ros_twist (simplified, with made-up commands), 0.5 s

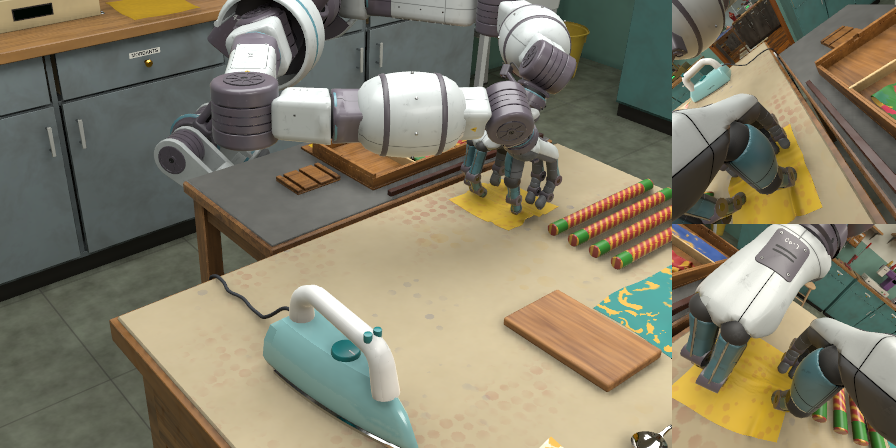R 711 -433 30, -1 1 -100, 57 82 1, 30, tips 22 33 153, 30 82 154, 6 83 154. L 627 -374 29, -1 0 -100, 57 82 0, 32, tips 22 -32 153, 30 -84 155, 6 -85 155. Base. Camera 762 -1879 808, -25 82 -51, 96 29 0

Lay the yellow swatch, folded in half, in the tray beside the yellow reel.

right_twist: {linear: {x: -0.001, y: 0.000, z: -0.001}, angular: {x: 0.00, y: 0.00, z: 0.01}}
right_gripper: {position: 0.027}
right_thumb: {thumb_x: 0.000, thumb_y: -0.004, thumb_z: 0.001}
right_index: {index_x: 0.000, index_y: 0.000, index_z: 0.001}
right_middle: {middle_x: 0.000, middle_y: -0.003, middle_z: 0.000}
left_twist: {linear: {x: 0.000, y: 0.000, z: 0.000}, angular: {x: 0.00, y: 0.00, z: 0.01}}
left_gripper: {position: 0.021}
left_thumb: {thumb_x: 0.001, thumb_y: -0.018, thumb_z: -0.002}
left_index: {index_x: 0.000, index_y: 0.013, index_z: -0.003}
left_middle: {middle_x: 0.000, middle_y: 0.009, middle_z: -0.002}
cmd_vel: {linear: {x: 0.000, y: 0.000}, angular: {z: 0.000}}
